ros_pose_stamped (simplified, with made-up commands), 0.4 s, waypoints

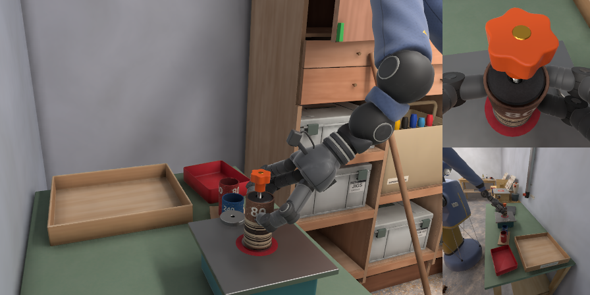R 705 0 978, 75 13 -65, 18 -98 0, 45, tips 0 -36 161, 15 32 160, -15 32 160. Camera 727 656 1338, 7 -94 -34, -100 -8 2
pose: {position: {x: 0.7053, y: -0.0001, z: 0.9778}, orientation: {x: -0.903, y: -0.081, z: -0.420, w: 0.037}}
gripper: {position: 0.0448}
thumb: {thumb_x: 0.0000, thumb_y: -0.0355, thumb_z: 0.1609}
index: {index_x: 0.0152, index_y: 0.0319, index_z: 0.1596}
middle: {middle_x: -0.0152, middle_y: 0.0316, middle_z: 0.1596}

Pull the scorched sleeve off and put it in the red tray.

pose: {position: {x: 0.7084, y: -0.0140, z: 1.1358}, orientation: {x: -0.917, y: -0.068, z: -0.392, w: 0.028}}
gripper: {position: 0.0301}
thumb: {thumb_x: 0.0000, thumb_y: -0.0178, thumb_z: 0.1526}
index: {index_x: 0.0152, index_y: 0.0192, index_z: 0.1541}
middle: {middle_x: -0.0152, middle_y: 0.0160, middle_z: 0.1539}
